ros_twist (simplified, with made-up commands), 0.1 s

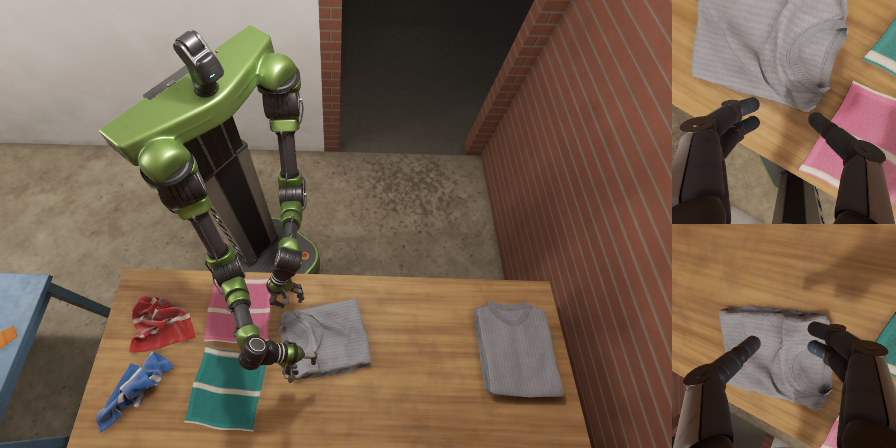R 645 -364 973, 37 7 -93, -52 -82 -26, 52, tips 0 -35 145, 12 34 146, -12 34 146. L 454 -223 957, 34 -4 -94, -49 -86 -14, 54, tips 0 36 145, 12 -35 147, -12 -35 147. Base. Camera 806 -396 2293, -28 36 -89, 78 62 0

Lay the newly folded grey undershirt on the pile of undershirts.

right_twist: {linear: {x: -0.033, y: -0.026, z: -0.152}, angular: {x: -0.12, y: 0.45, z: 0.19}}
right_gripper: {position: 0.054}
right_thumb: {thumb_x: 0.000, thumb_y: 0.000, thumb_z: 0.000}
right_index: {index_x: 0.000, index_y: 0.000, index_z: 0.000}
right_middle: {middle_x: 0.000, middle_y: 0.000, middle_z: 0.000}
left_twist: {linear: {x: 0.010, y: -0.050, z: -0.133}, angular: {x: 0.10, y: 0.40, z: -0.33}}
left_gripper: {position: 0.057}
left_thumb: {thumb_x: 0.000, thumb_y: 0.000, thumb_z: 0.000}
left_index: {index_x: 0.000, index_y: 0.000, index_z: 0.000}
left_middle: {middle_x: 0.000, middle_y: 0.000, middle_z: 0.000}
cmd_vel: {linear: {x: 0.000, y: 0.000}, angular: {z: 0.00}}
